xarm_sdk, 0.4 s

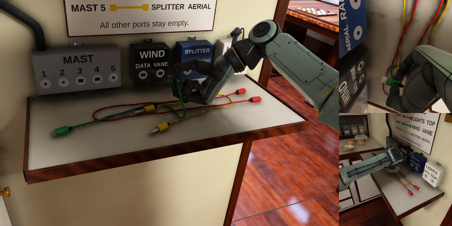R 704 7 78, 65 76 -7, -5 -5 -100, 3, tips 23 40 128, 24 69 131, 8 54 75, -14 52 67. Camera 160 463 415, 65 -55 -52, -61 -79 6
arm.set_servo_cartesian([704.0, 7.3, 77.9, -94.1, 0.2, -40.7])
arm.set_gripper_position(22)
arm.move_thumb(23.2, 39.8, 128.2)
arm.move_index(24.4, 69.4, 130.7)
arm.move_middle(8.0, 54.2, 75.4)
arm.move_ring(-14.2, 51.9, 67.2)

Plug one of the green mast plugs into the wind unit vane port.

arm.set_servo_cartesian([733.6, 1.1, 67.1, -94.2, 0.2, -40.7])
arm.set_gripper_position(0)
arm.move_thumb(24.0, 46.6, 125.7)
arm.move_index(25.8, 62.2, 127.3)
arm.move_middle(8.0, 54.2, 75.8)
arm.move_ring(-14.2, 51.9, 67.6)
